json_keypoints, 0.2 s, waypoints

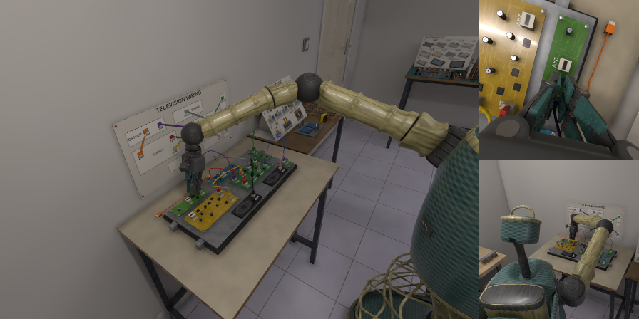R 962 -158 80, 9 19 -98, 90 -44 0, 8. Base. Camera 584 549 718, 20 -81 -55, -98 -20 -7
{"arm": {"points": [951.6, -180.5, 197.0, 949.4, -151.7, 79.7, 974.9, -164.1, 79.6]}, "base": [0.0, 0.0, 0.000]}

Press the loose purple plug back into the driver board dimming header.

{"arm": {"points": [951.3, -182.9, 189.4, 949.4, -152.7, 72.4, 974.0, -164.7, 72.1]}, "base": [0.0, 0.0, 0.001]}
